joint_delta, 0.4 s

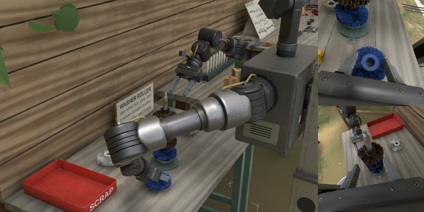R joints 78 32 -61 119 -65 2 -89, 469 -11 302, 6 76 -64, 100 -8 0, 60. L joints 78 59 -120 108 -21 22 -138, 406 227 47, -7 -76 -64, -100 9 0, 65. Torso joints 700. Camera -325 1299 914, 51 -76 -41, -83 -56 0

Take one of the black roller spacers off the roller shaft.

R475397457431521419475500 L501501500500499500500501
